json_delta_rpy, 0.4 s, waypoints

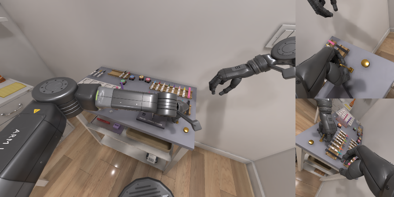R 440 -394 148, 2 3 -100, 48 88 4, 17, tips 15 31 125, 24 63 125, 6 62 125, -10 40 66, -22 39 60. L 396 -211 31, 6 -8 -100, -59 80 -10, 4, tips 17 -33 107, 18 -60 108, 6 -43 75, -10 -40 66, -21 -39 59. Base. Head -8 38. Camera 140 -15 448, 70 -11 -71, -14 -99 1

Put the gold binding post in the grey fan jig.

{"right": {"position": {"x": 0.0, "y": -0.2, "z": -0.1}, "thumb": {"thumb_x": 0.1, "thumb_y": 0.1, "thumb_z": 0.0}, "index": {"index_x": 0.0, "index_y": -0.5, "index_z": 0.1}, "middle": {"middle_x": 0.0, "middle_y": -0.3, "middle_z": -0.4}, "ring": {"ring_x": 0.0, "ring_y": 0.0, "ring_z": 0.1}, "little": {"little_x": 0.2, "little_y": 0.0, "little_z": 0.1}}, "left": {"position": {"x": 0.1, "y": -0.2, "z": 0.2}, "grip": 0.00, "thumb": {"thumb_x": 0.0, "thumb_y": -2.8, "thumb_z": 0.0}, "index": {"index_x": 0.3, "index_y": 8.0, "index_z": 0.1}, "middle": {"middle_x": -0.1, "middle_y": -0.1, "middle_z": -0.3}, "ring": {"ring_x": -0.1, "ring_y": -0.4, "ring_z": -0.1}, "little": {"little_x": 0.2, "little_y": 0.0, "little_z": 0.0}}, "head": {"pan": 0.1, "tilt": 0.0}}
